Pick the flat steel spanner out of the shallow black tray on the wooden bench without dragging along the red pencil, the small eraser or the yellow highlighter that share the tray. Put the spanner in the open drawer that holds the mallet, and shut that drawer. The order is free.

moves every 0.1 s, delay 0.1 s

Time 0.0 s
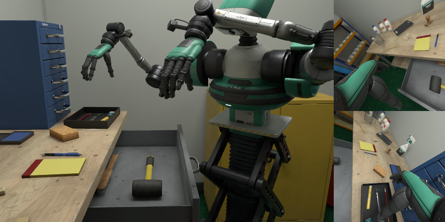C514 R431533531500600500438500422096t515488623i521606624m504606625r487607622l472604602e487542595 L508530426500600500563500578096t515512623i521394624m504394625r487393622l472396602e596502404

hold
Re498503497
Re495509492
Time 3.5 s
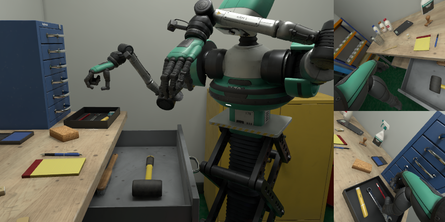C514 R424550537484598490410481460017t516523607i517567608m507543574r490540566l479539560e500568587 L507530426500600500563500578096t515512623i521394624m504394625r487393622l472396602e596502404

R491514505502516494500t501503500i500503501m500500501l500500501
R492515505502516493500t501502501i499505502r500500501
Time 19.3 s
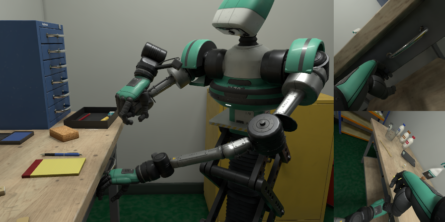C514 R477556436500600500438500422013t517527607i517567608m506544574r490540566l479539560e471558521 L450624453450586499586550502026t515473625i521433625m504431625r488433622l472430609e572564434

Lm500502500
hold
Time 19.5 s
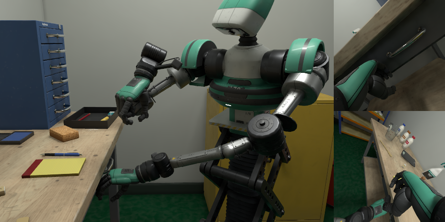C514 R477556436500600500438500422013t517527607i517567608m506544574r490540566l479539560e471558521 L450624453450586499586550502026t515473625i521433625m504431626r488433622l472430609e572564434

hold
L498500500
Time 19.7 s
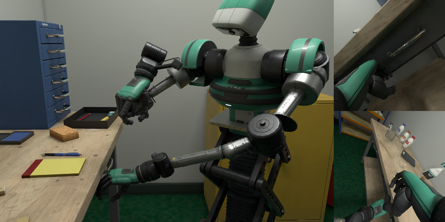C514 R477556436500600500438500422013t517527607i517567608m506544574r490540566l479539560e471558521 L450624453450586499586550502025t515473625i521433625m504433626r488433622l472430609e572564434

L496500500
L495499500
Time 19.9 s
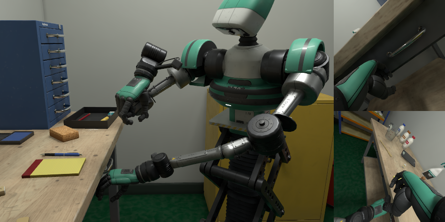C514 R477556436500600500438500422013t517527607i517567608m506544574r490540566l479539560e471558521 L449624453450586499586550502025t515473625i521433625m504433626r488433622l472430609e571564435

L495499500
L495499500
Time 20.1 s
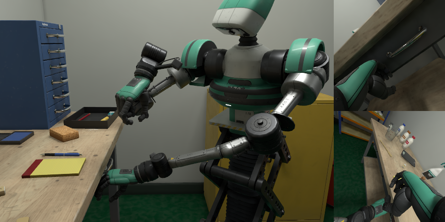C514 R477556436500600500438500422013t517527607i517567608m506544574r490540566l479539560e471558521 L448624453450586499586550502025t515473625i521433625m504433626r488433622l472430609e571564436

L495500500
L495499500
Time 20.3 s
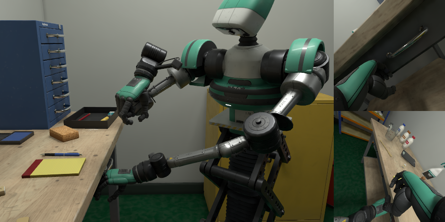C514 R477556436500600500438500422013t517527607i517567608m506544574r490540566l479539560e471558521 L447624453450586499586550502025t515473625i521433625m504433625r488433622l472430609e569564437

L495499500
L494500500
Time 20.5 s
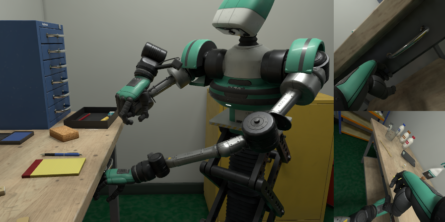C514 R477556436500600500438500422013t517527607i517567608m506544574r490540566l479539560e471558521 L446624453449586499586551502023t515473625i521433625m504437624r488433622l472430609e568563438

L494501500m500495501
L492501500m500493501
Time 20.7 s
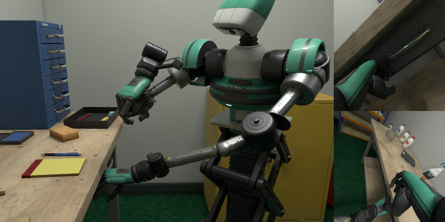C514 R478556436500600500438500422013t517527607i517567608m506544574r490540566l479539560e471558521 L446624453449586498586551502023t515473625i521433625m504439624r488433622l472430609e568564439

L499501500500500500500m499492502
L500502500500500498500m499489502
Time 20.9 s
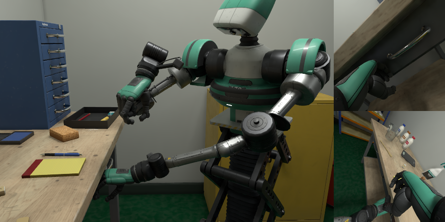C514 R478556436500600500438500422013t517527607i517567608m506544574r490540566l479539560e471558521 L446624452448585498585552502022t515473625i521433625m504440624r488434621l472430609e568564440

Lm499490502
R500500500 L498500500m500490502
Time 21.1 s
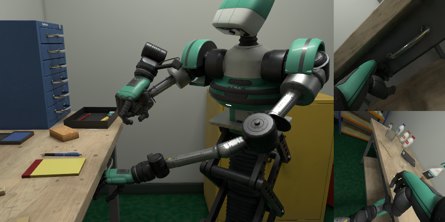C514 R477556436500600500438500422013t517527607i517567608m506544574r490540566l479539560e471558521 L446624453448586498586552503023t515473625i521433625m504438624r488433622l472430609e569565439

Lm500489502
L497500500500501499500m500489502
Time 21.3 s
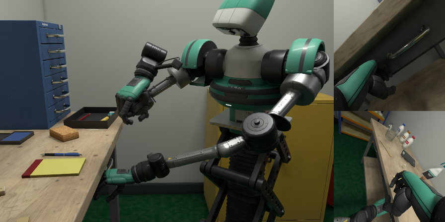C514 R477556436500600500438500422013t517527607i517567608m506544574r490540566l479539560e471558521 L446624453449586498586551503024t515473625i521433625m504437624r488433622l472430609e569565439

Lm500488502
L504499501
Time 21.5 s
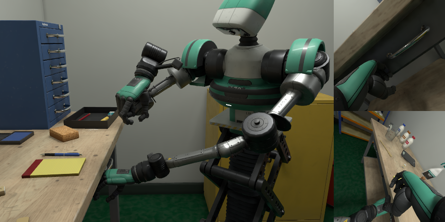C514 R477556436500600500438500422013t517527607i517567608m506544574r490540566l479539560e471558521 L446624452449586498586551502024t515473625i521433625m504437624r488433622l472430609e569564439

L514498501m499487503
L527496501m499490502
